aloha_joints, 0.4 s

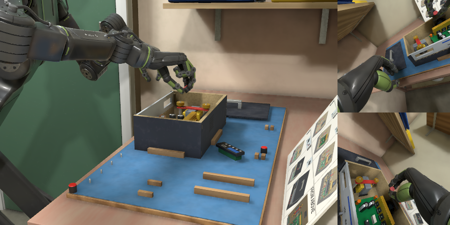R joints 51 71 -72 125 6 -36 66, 498 -222 161, 49 11 -87, 79 36 49, 8, tips 14 35 125, 24 57 126, 6 59 125, -10 42 57, -22 41 52. L joints 26 16 -46 129 1 -98 41, 421 40 136, 17 -3 -98, -97 17 -17, 18, tips 15 -31 124, 24 -63 126, 6 -63 125, -10 -40 66, -22 -39 59. Torso joints 428. Base. Camera 384 -1222 390, 7 95 -29, 100 -7 -1
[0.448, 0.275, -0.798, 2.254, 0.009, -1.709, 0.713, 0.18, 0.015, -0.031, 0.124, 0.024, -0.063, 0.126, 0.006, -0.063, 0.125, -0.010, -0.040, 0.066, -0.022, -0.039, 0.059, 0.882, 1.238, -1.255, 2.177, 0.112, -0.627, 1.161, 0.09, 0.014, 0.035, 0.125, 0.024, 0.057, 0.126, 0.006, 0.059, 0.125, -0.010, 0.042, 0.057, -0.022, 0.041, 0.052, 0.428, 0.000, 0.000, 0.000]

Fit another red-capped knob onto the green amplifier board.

[0.449, 0.275, -0.798, 2.252, 0.009, -1.708, 0.713, 0.18, 0.015, -0.030, 0.124, 0.024, -0.063, 0.126, 0.006, -0.063, 0.125, -0.010, -0.040, 0.066, -0.021, -0.039, 0.059, 0.483, 1.221, -1.197, 2.384, -0.700, -0.921, 1.459, 0.00, 0.016, 0.046, 0.122, 0.023, 0.050, 0.124, 0.006, 0.055, 0.124, -0.010, 0.043, 0.056, -0.022, 0.042, 0.051, 0.428, 0.000, 0.000, 0.000]
